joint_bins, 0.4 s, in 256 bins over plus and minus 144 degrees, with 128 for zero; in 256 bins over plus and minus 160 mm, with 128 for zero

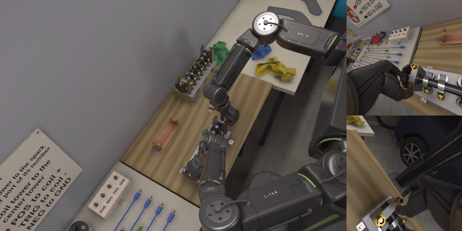R joints 94 11 -119 89 119 -74 -125, 418 -25 162, 20 5 -98, -96 -20 -21, 14, tips 13 20 105, 12 58 105, 5 37 62, -8 34 55, -18 33 50. L joints 93 52 -120 122 55 -80 128, 440 232 162, -13 -17 -98, -64 -74 21, 13, tips 13 -21 105, 13 -58 106, 6 -36 62, -8 -34 56, -18 -33 50. Torso joints 863. Base. Camera 275 560 1108, 33 -45 -83, -88 -46 -10

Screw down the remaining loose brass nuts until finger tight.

128 127 127 128 128 129 127 44 128 128 128 128 128 128 128 128 128 128 128 128 128 128 128 132 126 123 128 130 131 131 42 128 128 128 128 128 128 128 128 128 128 128 128 128 128 128 130 128 128 128
